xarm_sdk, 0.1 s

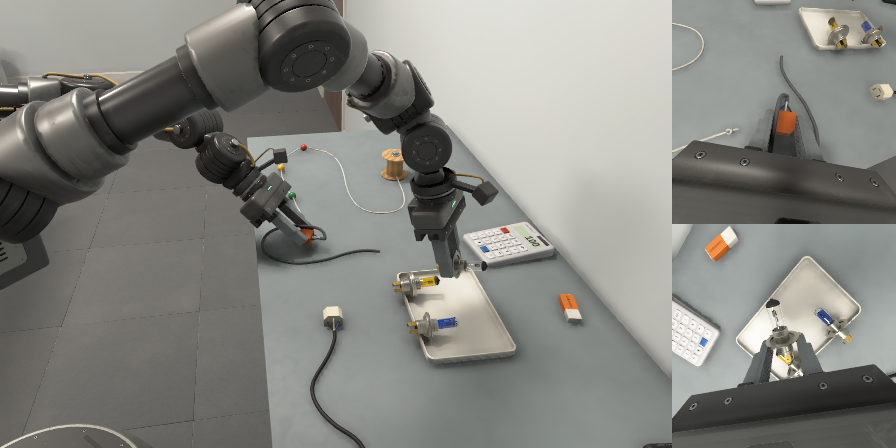R 531 -632 90, 6 -29 -96, -99 -15 -2, 33. L 526 -333 33, 25 -71 -66, -94 -34 0, 29. Camera -148 -883 616, 69 48 -54, 58 -82 1
right.set_servo_cartesian([530.9, -631.6, 90.2, -178.9, -17.0, -82.0])
right.set_gripper_position(254)
left.set_servo_cartesian([526.1, -333.3, 33.5, 179.9, -48.9, -70.3])
left.set_gripper_position(228)

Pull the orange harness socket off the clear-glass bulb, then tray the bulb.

right.set_servo_cartesian([533.4, -643.5, 75.7, -179.9, -18.5, -80.2])
right.set_gripper_position(209)
left.set_servo_cartesian([525.5, -334.1, 18.2, 179.7, -49.1, -70.1])
left.set_gripper_position(139)
